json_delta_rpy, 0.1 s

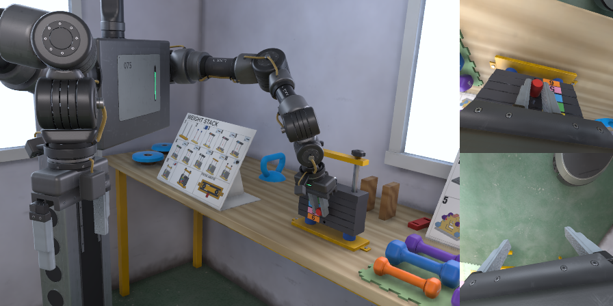R 353 -550 1014, 0 0 -100, 0 100 0, 110. L 630 153 851, 19 33 -92, -87 49 0, 22. Base. Camera 755 -1021 1308, -32 91 -25, 94 34 3

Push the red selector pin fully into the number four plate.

{"left": {"position": {"x": 1.6, "y": 2.1, "z": 0.0}, "grip": 0.00}}
